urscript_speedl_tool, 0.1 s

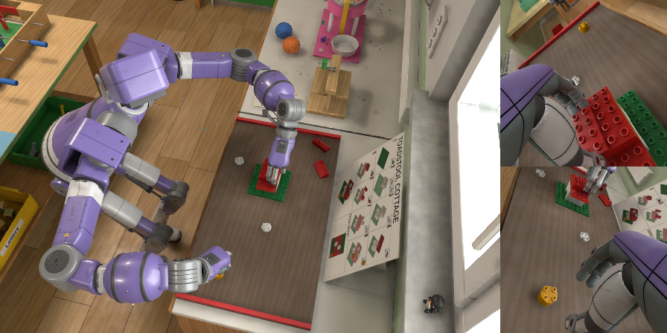R -94 1160 475, 0 100 0, 63 0 78, 44, tips 15 17 124, 24 76 125, 6 76 125, -10 40 66. L 89 1204 839, 1 100 0, 28 0 96, 57, tips 16 -10 124, 24 -82 125, 7 -82 125, -10 -44 55. Base. Camera 1290, 0 81 58, 100 0 0

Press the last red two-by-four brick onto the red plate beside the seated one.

speedl(in_tool([0.000, 0.000, 0.000, 0.00, 0.00, 0.00]), a=5) # right
rq_move(137) # right
set_thumb([0.000, 0.000, 0.000]) # right
set_index([0.000, 0.000, 0.000]) # right
set_middle([0.000, 0.000, 0.000]) # right
set_ring([0.000, 0.000, 0.000]) # right
speedl(in_tool([-0.001, -0.001, 0.013, 0.00, 0.00, 0.00]), a=5) # left
rq_move(142) # left
set_thumb([0.000, 0.000, 0.000]) # left
set_index([0.000, 0.000, 0.000]) # left
set_middle([0.000, 0.000, 0.000]) # left
set_ring([0.000, 0.000, 0.000]) # left
set_base([0.000, 0.000, 0.00])
